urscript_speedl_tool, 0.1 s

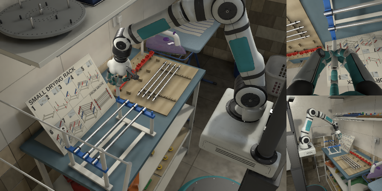R -121 814 1004, -17 97 16, -97 -19 12, 13, tips 0 -12 146, 13 -4 146, 9 12 146, -9 13 146, -12 -4 146. Base. Camera 1921, 0 67 75, 100 0 0

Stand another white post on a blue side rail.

speedl(in_tool([-0.006, -0.012, 0.011, -0.16, 0.02, 0.03]), a=5)
rq_move(255)
set_thumb([0.000, 0.000, 0.000])
set_index([0.000, 0.000, 0.000])
set_middle([0.000, 0.000, 0.000])
set_ring([0.000, 0.000, 0.000])
set_little([0.000, 0.000, 0.000])
set_base([0.000, 0.000, 0.00])
